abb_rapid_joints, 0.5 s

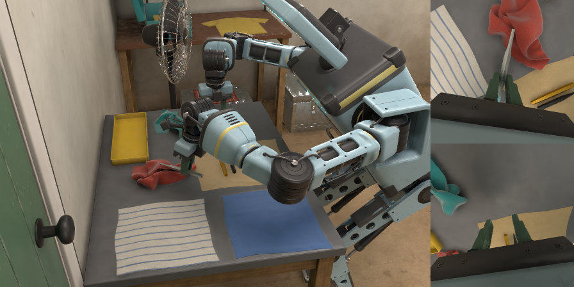R joints 130 41 -82 112 -83 100 -19, 482 -173 857, -1 0 -100, -100 0 1, 40. L joints 121 26 -73 86 79 -92 19, 622 107 841, 19 -14 -97, -62 -79 -1, 14. Torso joints 254. Base. Camera 692 1115 1554, -13 -84 -53, -99 17 -2
T_ROB_R: MoveAbsJ [130.2,41.3,-81.5,111.7,-82.5,99.5,-18.9], vmax, fine, tool0;
T_ROB_R: g_MoveTo 39.8;
T_ROB_L: MoveAbsJ [120.9,26.3,-72.8,86.2,78.7,-91.7,19.4], vmax, fine, tool0;
T_ROB_L: g_MoveTo 13.8;
Set_torso [253.8];
Set_base [0.0,0.0,0.0];

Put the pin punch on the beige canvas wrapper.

T_ROB_R: MoveAbsJ [130.5,41.3,-81.4,111.7,-82.4,99.7,-18.8], vmax, fine, tool0;
T_ROB_L: MoveAbsJ [120.3,29.4,-72.4,97.9,84.5,-92.2,9.6], vmax, fine, tool0;
T_ROB_L: g_MoveTo 9.9;
Set_torso [252.1];
Set_base [0.0,0.1,0.0];
